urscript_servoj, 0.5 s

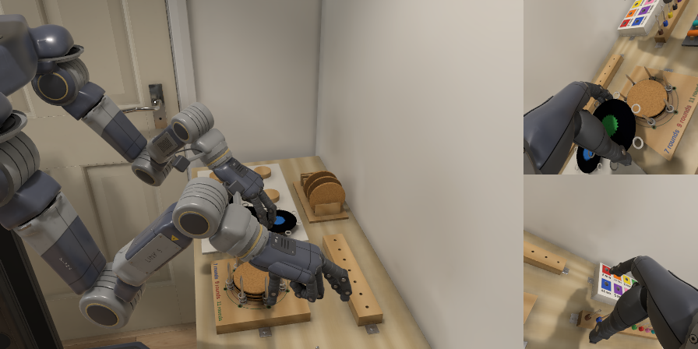R joints 10 29 11 107 2 -87 -9, 539 -337 179, 21 -5 -98, 95 -22 21, 96, tips 15 -12 123, 23 101 126, 6 106 125, -10 40 66, -21 39 59. L joints -6 39 -39 98 14 -93 20, 466 -66 143, 0 1 -100, -86 52 1, 94, tips 14 9 124, 24 -98 125, 6 -102 125, -10 -41 59, -21 -40 54. Torso joints 581. Base. Camera 402 -830 704, 12 86 -50, 99 -15 -3
servoj([0.1806, 0.5061, 0.1910, 1.8740, 0.0285, -1.5168, -0.1491]) # right
rq_move(0) # right
set_thumb([0.015, -0.012, 0.123]) # right
set_index([0.023, 0.101, 0.126]) # right
set_middle([0.006, 0.106, 0.125]) # right
set_ring([-0.010, 0.040, 0.066]) # right
set_little([-0.021, 0.039, 0.059]) # right
servoj([-0.1070, 0.6843, -0.6806, 1.7135, 0.2511, -1.6174, 0.3560]) # left
rq_move(5) # left
set_thumb([0.014, 0.009, 0.124]) # left
set_index([0.024, -0.098, 0.125]) # left
set_middle([0.006, -0.102, 0.125]) # left
set_ring([-0.010, -0.041, 0.059]) # left
set_little([-0.021, -0.040, 0.054]) # left
set_torso([0.581])
set_base([0.000, 0.000, 0.0000])

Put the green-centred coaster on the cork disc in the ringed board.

servoj([0.1803, 0.5063, 0.1908, 1.8751, 0.0285, -1.5182, -0.1487]) # right
set_index([0.023, 0.105, 0.124]) # right
servoj([-0.2888, 0.8032, -0.6830, 1.4596, 0.2917, -1.4636, 0.3674]) # left
rq_move(46) # left
set_thumb([0.015, 0.002, 0.126]) # left
set_index([0.024, -0.096, 0.126]) # left
set_middle([0.006, -0.099, 0.126]) # left
set_ring([-0.011, -0.042, 0.059]) # left
set_little([-0.020, -0.040, 0.054]) # left
set_base([0.000, 0.000, 0.0002])
